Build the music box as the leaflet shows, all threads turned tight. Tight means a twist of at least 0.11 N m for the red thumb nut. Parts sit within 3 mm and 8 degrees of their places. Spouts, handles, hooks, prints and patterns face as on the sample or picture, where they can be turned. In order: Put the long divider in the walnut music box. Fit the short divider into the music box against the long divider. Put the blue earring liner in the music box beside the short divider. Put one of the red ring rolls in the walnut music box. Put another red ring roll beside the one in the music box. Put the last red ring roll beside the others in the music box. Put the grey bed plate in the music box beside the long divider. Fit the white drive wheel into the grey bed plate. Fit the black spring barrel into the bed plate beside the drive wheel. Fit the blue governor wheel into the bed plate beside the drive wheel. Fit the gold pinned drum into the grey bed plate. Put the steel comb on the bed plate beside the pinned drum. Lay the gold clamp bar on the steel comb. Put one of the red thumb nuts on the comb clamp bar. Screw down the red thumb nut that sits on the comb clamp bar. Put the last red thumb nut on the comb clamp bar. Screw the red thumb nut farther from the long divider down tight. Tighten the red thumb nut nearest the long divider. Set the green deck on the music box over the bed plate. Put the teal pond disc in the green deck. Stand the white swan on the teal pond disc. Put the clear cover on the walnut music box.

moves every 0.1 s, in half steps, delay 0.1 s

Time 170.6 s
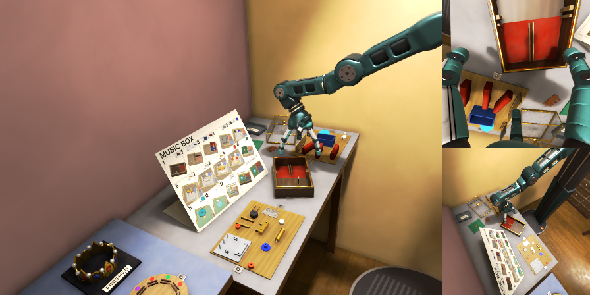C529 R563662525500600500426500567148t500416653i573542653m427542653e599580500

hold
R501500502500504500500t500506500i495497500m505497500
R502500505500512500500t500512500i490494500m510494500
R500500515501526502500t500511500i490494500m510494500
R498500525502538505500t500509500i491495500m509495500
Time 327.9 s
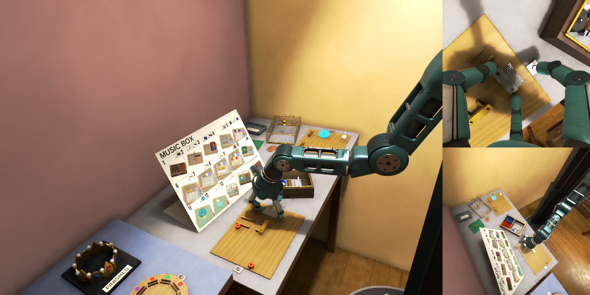C529 R526682458516597520598488482070t500457652i537522652m463522652e595614422

Rt500508500i493496500m507496500
Rt500512500i490494500m510494500
Rt500511500i490494500m510494500
Rt500505500i496498500m505497500
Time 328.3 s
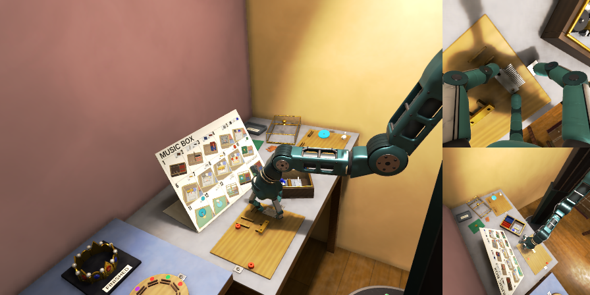C529 R526682458516597520598488482054t500466652i531518652m469518652e595614422

Rt500501500m500500501
Rt500508497i492496497m509495497
Rt500515494i483490492m519489493
Rt500521492i477487489m526485489
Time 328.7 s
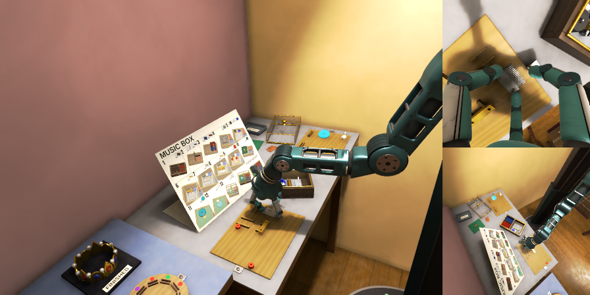C529 R526682458516597520598488482046t500467652i521512650m469518652e595614422

hold
Ri492496497
Ri499500501
R503506501m525485489
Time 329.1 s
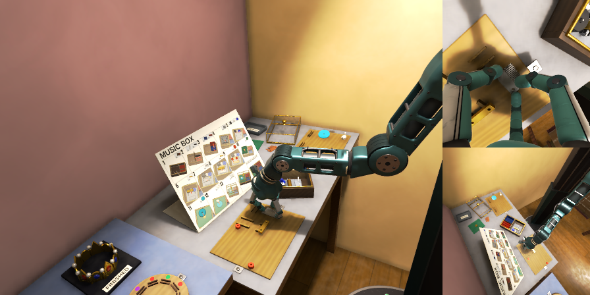C529 R526682458516597520598488482034t500467652i506504644m469518652e595614422

R503502501
R503496501t500520493i501501501m524486490
R503482501
R500466500t500519493i502501500m523487490
R499458498t500518494i502501501m522487491
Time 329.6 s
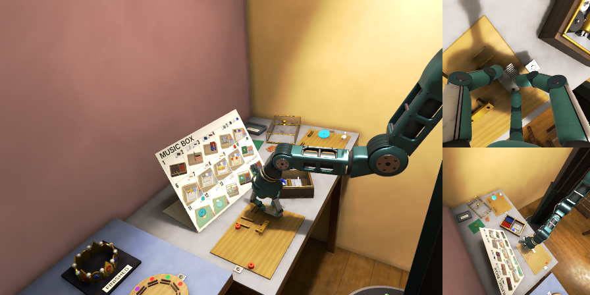C529 R526678458516597520598487482035t500468652i507504644m469518652e596614422

R501458497t500517494i503502501
R500466500t500518494i501501501
R500476500
R498486501
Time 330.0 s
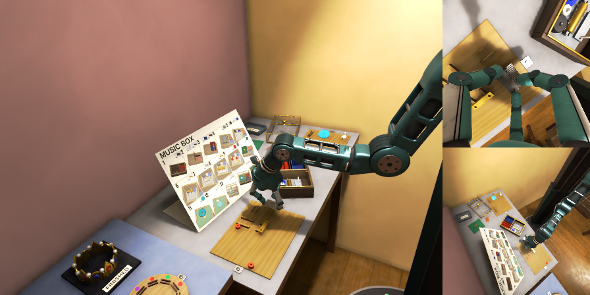C529 R526671458516597520598488482036t500468652i509505645m469518652e596615422

hold
hold
hold
R501496502
R501482502e498482501
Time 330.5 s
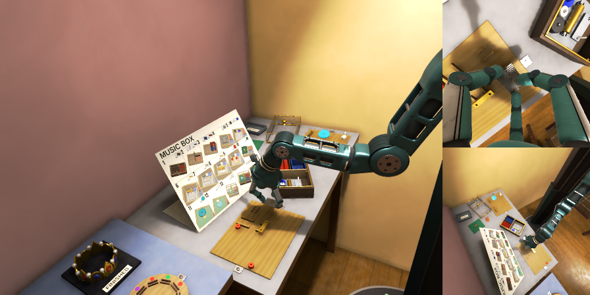C529 R526670458516597520598487482036t500468652i509505645m469518652e596614422

R500468500e498464501
R500460500t500517494i501501500m521488492e498456501
R502468499e500464500
R502480499e500478500
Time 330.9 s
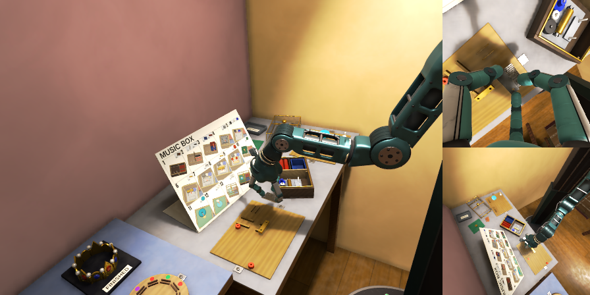C529 R526663458516597520598487482037t500468652i510506645m469518652e596607422

Re498494501
Ri499499500m523487491
Rt500518493i498499499m523487490
hold
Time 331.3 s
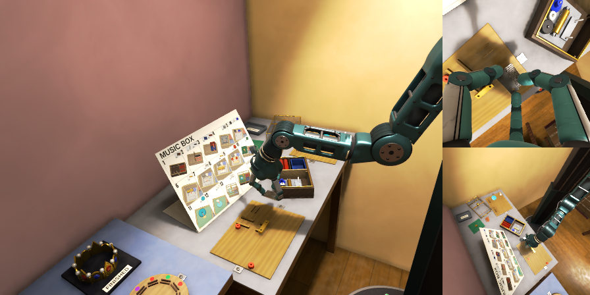C529 R526662458516597520598487482036t500468652i509505645m469518652e596606422

hold
R503500503500496500500i500500501m522487491
R505500507497488499500
R512500515494476500500
R517498522492464501500t500517494i501500500
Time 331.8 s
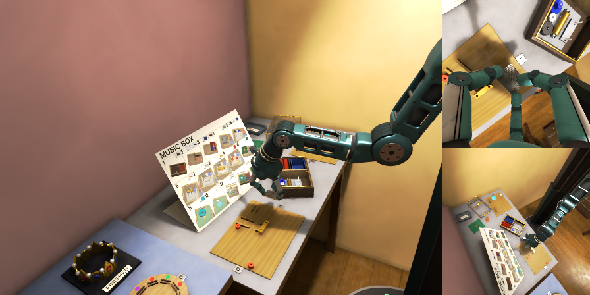C529 R527662459516597520598487488036t500468652i509505645m469518653e597606423

R526500529490450502500i501501500m521488492
R530500534488440502500t500516494i502501500
R531498538488436502500
R529498538491434503500
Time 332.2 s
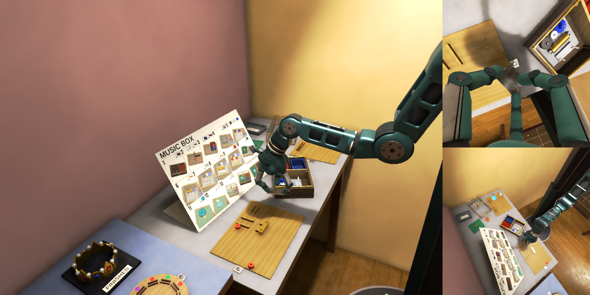C529 R532662465507598517596489526037t500468652i510506645m469518653e601607427

R528500536493432505500t500517494i499499500m522487491
R528500536495432504500t500518493i497498499m524486490
R530500536497432503500
R528498536498434505500i499499499m523487490
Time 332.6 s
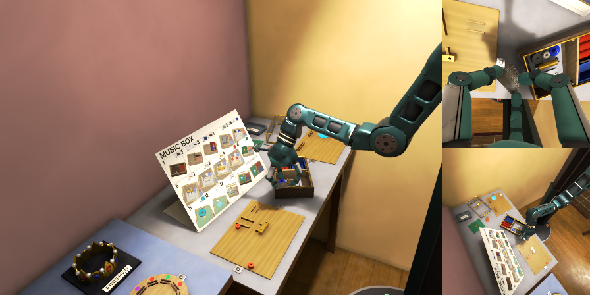C529 R538662473497599513573493568036t500468652i509505645m469518653e601605434

R528500536500434506500i501500500m522487491
R528500536503432507500t500517494
R530506536503432507500
R530510536505434507500
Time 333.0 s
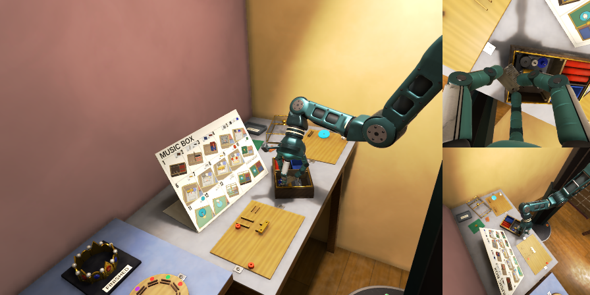C529 R544662480486599509532495595036t500468652i509505645m469518653e600602442

R528514536510436509500
R528518534513438512500
R526520529512446510500
R520518525511454507500
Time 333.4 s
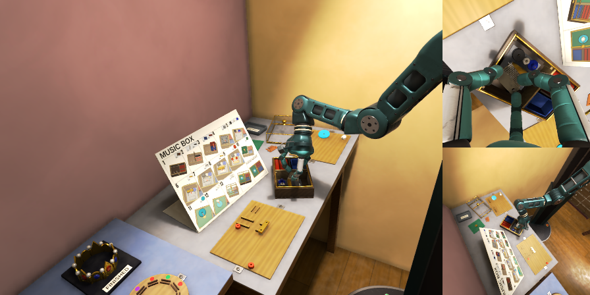C529 R550666487475597507488489599036t500468652i509505645m469518653e600600448

R513514519505466502500
R509510512499478498500
hold
R501500502
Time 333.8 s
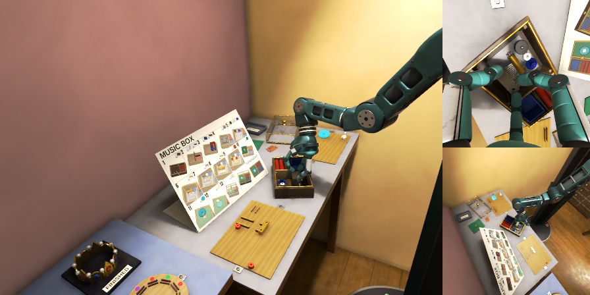C529 R552669491472596504467487593036t500468652i509505645m469518653e599597452

hold
hold
R500500500500498500500
hold
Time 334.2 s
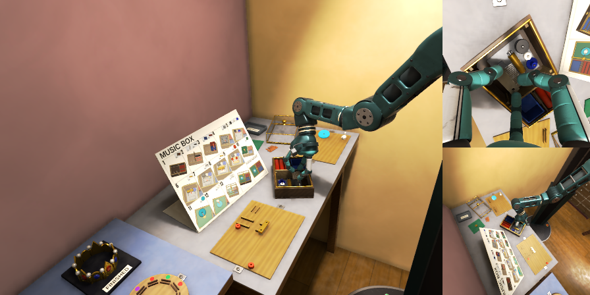C529 R553669491473596504467487593036t500468652i509505645m469518653e598597452

R499506503501498502500
R501512502
R500516500
R500514500
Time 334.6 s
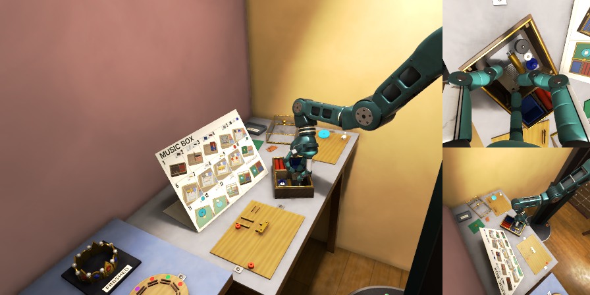C529 R552670491472596504466486593036t500468652i509505645m469518653e598597452

R500510500
hold
hold
hold
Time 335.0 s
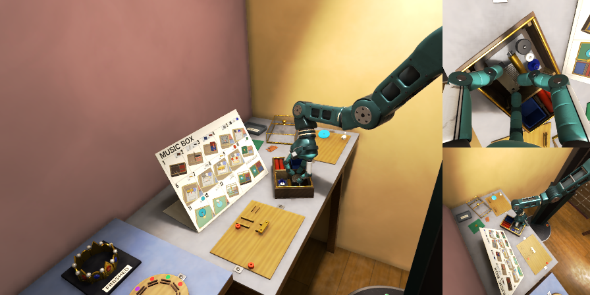C529 R552672491472596504466486593036t500468652i509505645m469518653e598596453

hold
R499502498
R499508498
R499514498
R500520500501500502500
R500524500
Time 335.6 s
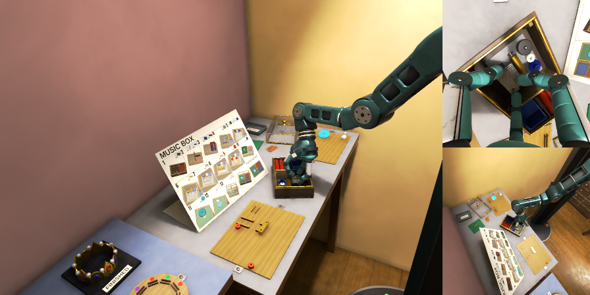C529 R552674491472596504466486593036t500468652i509505645m469518653e597596453

R501520502
R501514502
hold
hold
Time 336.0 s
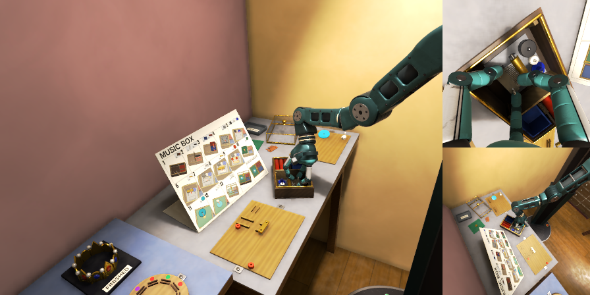C529 R552678491471596504466486593036t500468652i509505645m469518653e597595455

hold
Rt500514495i503502502m519489493
Rt500506498i512507505m510494497
Rt500496500i521512507m500500499
Rt500492500i522513506m496502500
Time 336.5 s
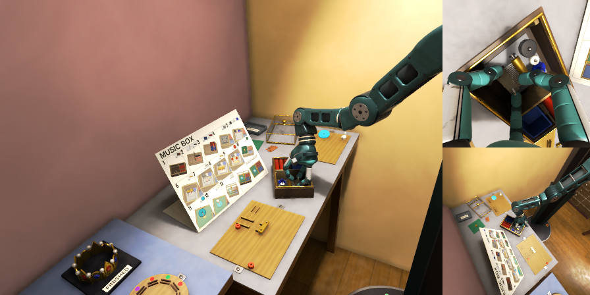C529 R552678491471596504466486593041t500467652i515509648m469518653e597595455

Rt500492500m495503500
hold
Rt500499500m495503500
hold
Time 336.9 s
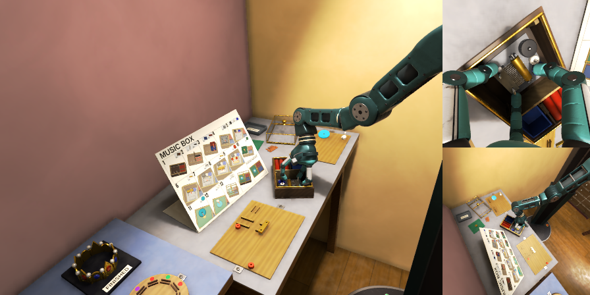C529 R552678491471596504466486593062t500459652i534520653m468519652e597595455

R500498500m495503501
R503492501m495503501
R501482502504500500500m495503501
R501470502510500503500
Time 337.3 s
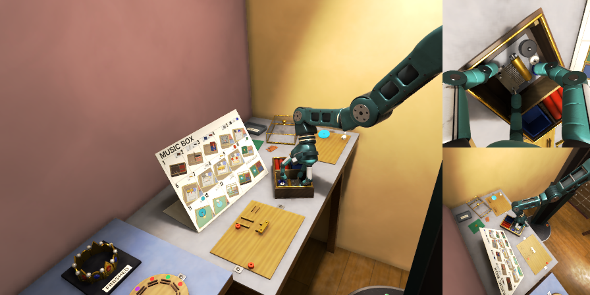C529 R552676491471596505466485593064t500460652i534520653m465520653e598596453

R500462500512500504500
R500462496515500505500m501500500
R500466496514500503500m502499500
R500476496510500503500m503498500
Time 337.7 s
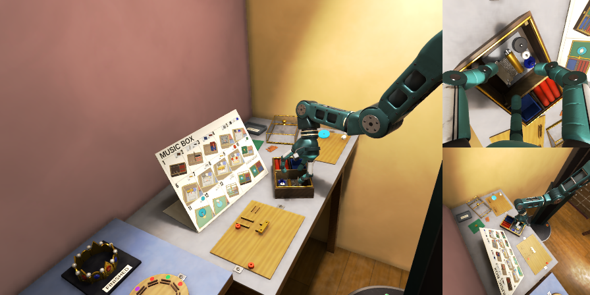C529 R553669491468594514467475591065t500460652i534520653m463521653e602602445

R499488498
R500496500
hold
hold
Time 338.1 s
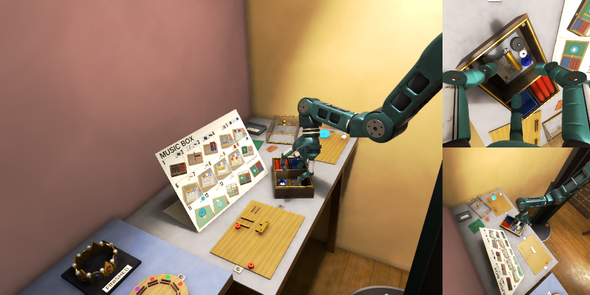C529 R552667491468593516467473591064t500460652i534520653m465520653e603602444

hold
R495496491508492504500t500495500i505503500m496503500
R487490481517484506500
R476482464526474507500
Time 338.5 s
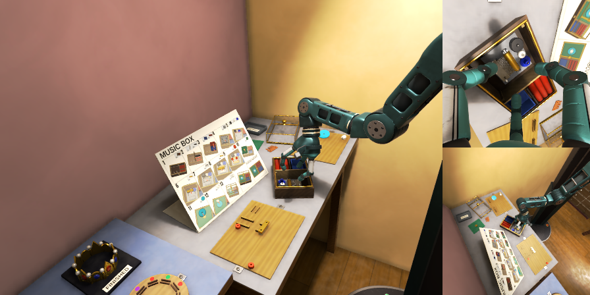C529 R551666490465591519463467587070t500456652i537522653m463522653e604604441

R465474451532464505500
R454472438532454501500
R447476432531446493500
R446484430530442489500
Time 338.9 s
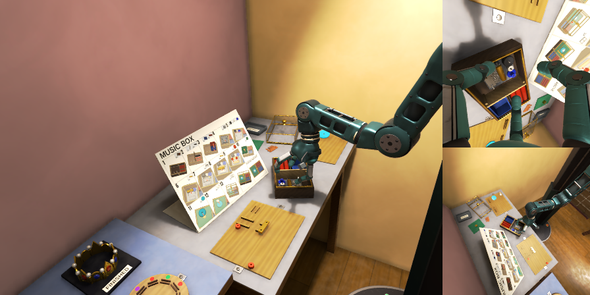C529 R542660478457586527439450562074t500455652i539523653m461522653e605608430

R446490430527442488500
R444496431526442484500
R442498430525442482500
R444500429522440479500
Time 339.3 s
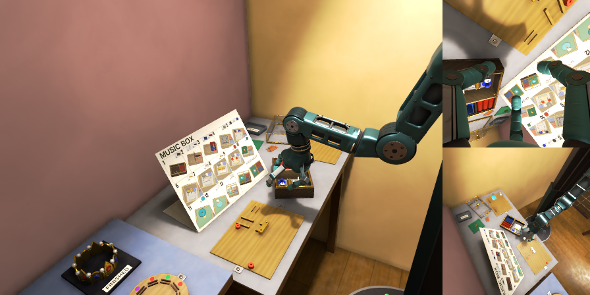C529 R530659463455586525415450520074t500455652i539523653m461522653e600607424

R444504431518442474500
R446506435514444469500
R447510437508446465500
R451512443505450462500
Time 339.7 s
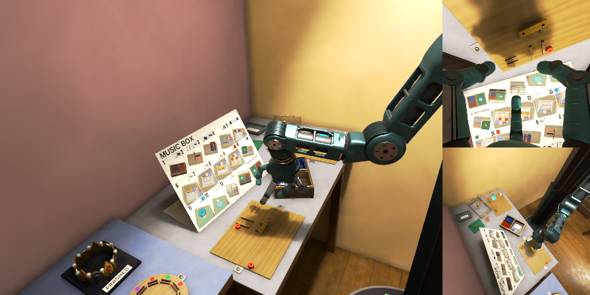C529 R519661449466592518407470477074t500455652i539523653m461522653e587602420

R457512452501458461500
R470508464500470472500
R483504477502480489500
R493504488501490497500
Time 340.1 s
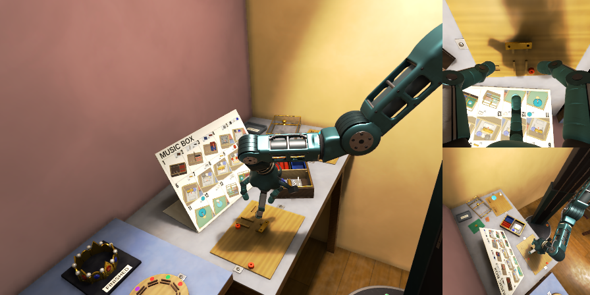C529 R512663441481597513411489455074t500455652i539523653m461522653e573594418

R500500496500496500500
hold
hold
hold
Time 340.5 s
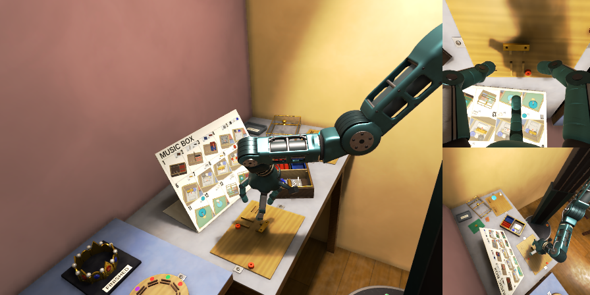C529 R513663440481597513412489453074t500455652i539523653m461522653e573594418

hold
R501506502
R501518502e498516501
R500532500e500534500
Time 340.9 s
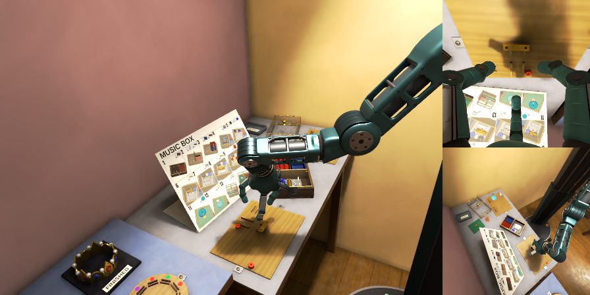C529 R512664440481597513412489453074t500455652i539523653m461522653e573594418

R500540500e500544500
R498536501e500538500
R498522501e500524500
R500506500
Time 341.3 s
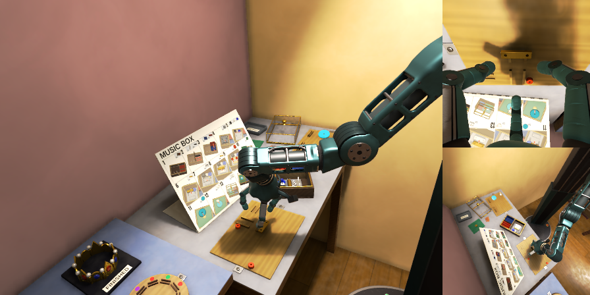C529 R512671440481597513412489453074t500455652i539523653m461522653e573602418

hold
hold
hold
R500502500
R500512500
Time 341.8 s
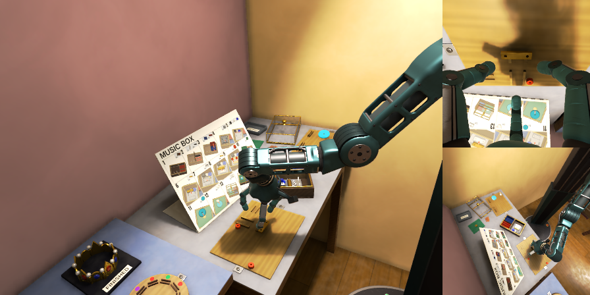C529 R512671440481597513412489453074t500455652i539523653m461522653e573602418

R498524501
R498536501500502500500
R498542501
R500536500
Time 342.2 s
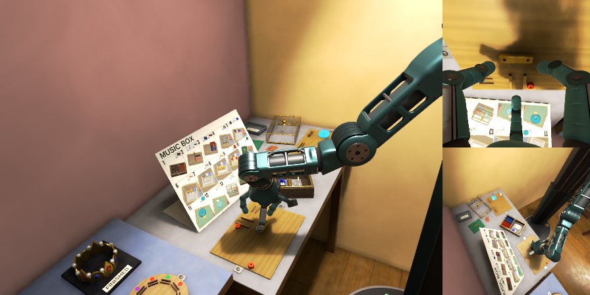C529 R512677440481597513412489454074t500455652i539523653m461522653e570600418

R502522499
R500508500
R500502500
hold
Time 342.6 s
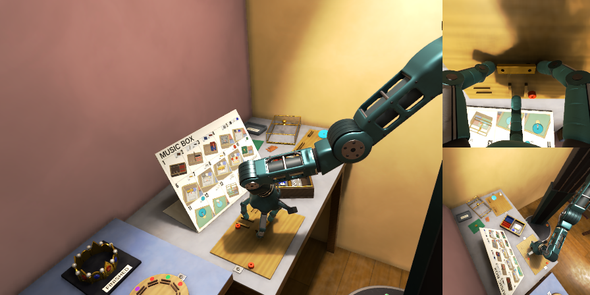C529 R512681440481597513412489454074t500455652i539523653m461522653e569599418

hold
Rt500503500i497498500m503498500
Rt500508500i493496500m508496500
Rt500512500i489494500m511494500
Rt500502500i498499499m502499499
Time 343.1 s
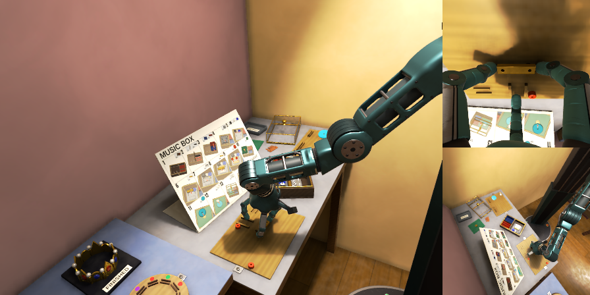C529 R512681440481597513412489454062t500460653i535520653m467519653e569599418

Rt500505498i492495497m507496497
Rt500511496i484491494m512493495
Rt500516495i480488493m517490493
R500496500m513493495
